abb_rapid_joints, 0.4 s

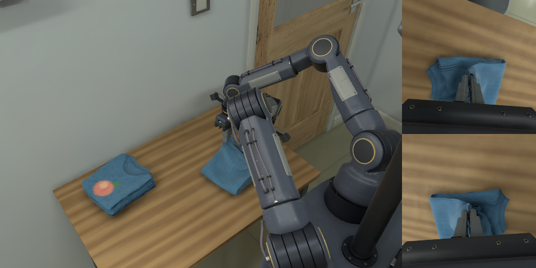R joints 22 61 36 80 -54 58 -147, 560 -167 108, 0 14 -99, 0 -99 -14, 5. L joints -37 74 14 73 -43 61 73, 424 -159 108, 6 14 -99, 0 99 14, 4. Torso joints 588. Base. Camera -76 630 1105, 50 -52 -69, -73 -68 -2
T_ROB_R: MoveAbsJ [22.1,61.4,36.5,80.1,-54.4,58.1,-146.9], vmax, fine, tool0;
T_ROB_R: g_MoveTo 4.5;
T_ROB_L: MoveAbsJ [-37.3,74.3,14.1,72.6,-42.5,60.6,72.9], vmax, fine, tool0;
T_ROB_L: g_MoveTo 4.0;
Set_torso [588.4];
Set_base [0.0,0.0,0.0];

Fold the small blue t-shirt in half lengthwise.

T_ROB_R: MoveAbsJ [27.2,64.0,36.2,78.5,-54.5,55.4,-152.5], vmax, fine, tool0;
T_ROB_R: g_MoveTo 4.2;
T_ROB_L: MoveAbsJ [-39.7,82.8,14.5,62.5,-43.3,64.3,72.8], vmax, fine, tool0;
T_ROB_L: g_MoveTo 4.3;
